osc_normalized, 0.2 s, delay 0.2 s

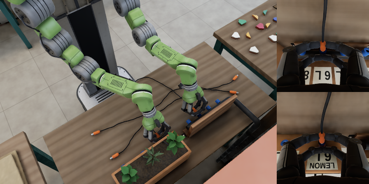R 643 -16 747, 51 0 -86, -1 100 0, 8, tips 19 -13 130, 18 10 130, -18 5 127, -18 -6 128. L 642 201 749, 47 -1 -88, 2 100 0, 8, tips 19 11 130, 18 -13 130, -18 -5 130, -18 5 129. Base. Camera 883 -240 1703, -45 25 -86, 56 82 -5

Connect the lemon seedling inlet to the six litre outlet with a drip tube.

[0.042, -0.004, 0.016, 0.002, -0.110, 0.001, 1.00, 0.002, 0.000, -0.006, 0.006, 0.001, 0.012, 0.000, 0.000, 0.000, 0.000, 0.000, 0.000, 0.037, -0.003, 0.012, 0.004, -0.013, 0.002, 1.00, -0.004, -0.025, -0.020, -0.006, 0.031, -0.033, 0.000, 0.025, -0.038, 0.000, -0.031, -0.032, 0.000, 0.000, 0.000]
